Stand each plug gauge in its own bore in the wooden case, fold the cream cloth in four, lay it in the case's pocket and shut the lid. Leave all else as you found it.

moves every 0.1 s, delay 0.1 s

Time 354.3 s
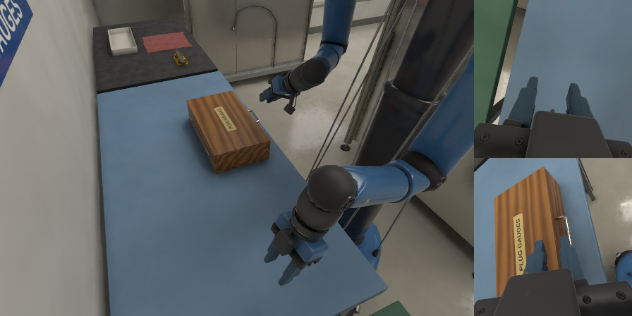C544 R523632460447568550585540535022e589601502 L520642308470594483452500588042e604614354

hold
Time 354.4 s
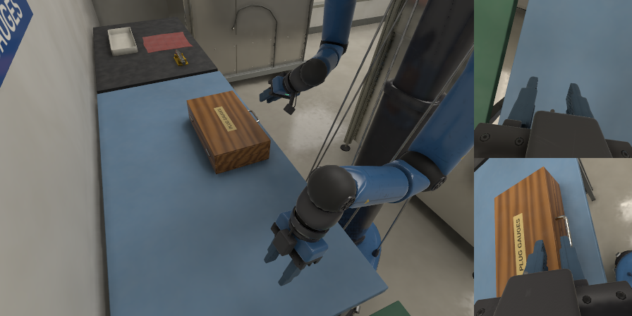C544 R523632460447568550585540535022e589601502 L520642308470594483452500588042e604614354

done
